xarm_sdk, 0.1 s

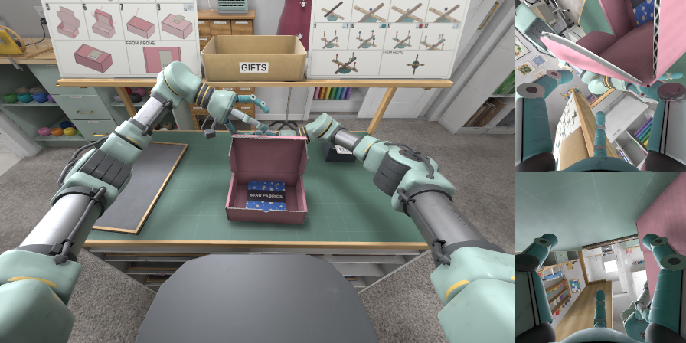R 649 -10 75, 2 88 -47, -71 34 62, 133, tips 0 -75 147, 64 37 147, -64 37 147. L 585 -5 235, -9 -88 -47, 3 47 -88, 91, tips 0 53 147, 46 -27 146, -46 -26 146. Base. Head 0 46. Camera 108 0 542, 69 0 -72, 0 -100 0
right.set_servo_cartesian([649.3, -9.5, 75.3, 127.2, 39.4, -155.6])
right.set_gripper_position(795)
right.move_thumb(0.0, -74.8, 146.6)
right.move_index(64.4, 37.2, 146.6)
right.move_middle(-64.3, 37.1, 146.5)
left.set_servo_cartesian([585.3, -5.2, 235.2, -118.3, -0.8, 174.7])
left.set_gripper_position(543)
left.move_thumb(0.0, 53.4, 146.8)
left.move_index(46.3, -26.7, 146.4)
left.move_middle(-46.3, -26.5, 146.5)
base.move(0.0, 0.0, 0.0)
head.move(0.0, 46.0)

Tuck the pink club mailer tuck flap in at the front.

right.set_servo_cartesian([649.4, -9.6, 75.3, 127.2, 39.4, -155.6])
right.set_gripper_position(797)
right.move_thumb(0.0, -74.9, 146.6)
right.move_index(64.6, 37.4, 146.5)
right.move_middle(-64.6, 37.4, 146.4)
left.set_servo_cartesian([575.3, -8.2, 232.9, -117.9, 0.2, 171.2])
left.set_gripper_position(489)
left.move_thumb(0.0, 50.4, 146.8)
left.move_index(43.3, -24.7, 146.4)
left.move_middle(-43.3, -24.5, 146.5)
